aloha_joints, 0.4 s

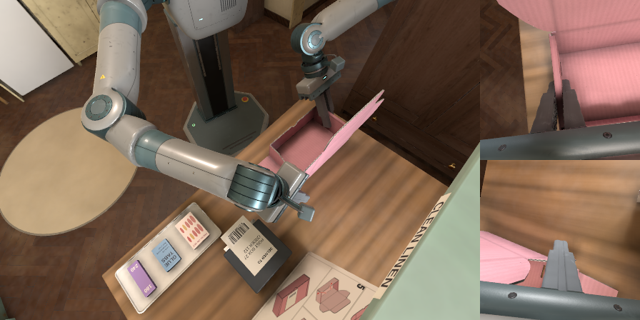R joints 82 29 -79 65 104 -69 16, 785 -108 47, 12 54 -83, 30 -82 -49, 0. L joints 97 28 -108 121 -125 85 -70, 628 116 33, 54 12 -83, 20 -98 -1, 9. Torso joints 637. Base. Camera 870 -312 633, -41 18 -89, 50 86 -6
[1.698, 0.483, -1.882, 2.106, -2.177, 1.478, -1.223, 0.07, 1.428, 0.503, -1.384, 1.142, 1.816, -1.196, 0.284, 0.00, 0.637, 0.000, 0.000, 0.000]

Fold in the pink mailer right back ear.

[1.694, 0.482, -1.886, 2.101, -2.179, 1.477, -1.224, 0.05, 1.398, 0.650, -1.423, 1.494, 1.739, -1.104, 0.487, 0.00, 0.639, 0.000, 0.000, 0.000]
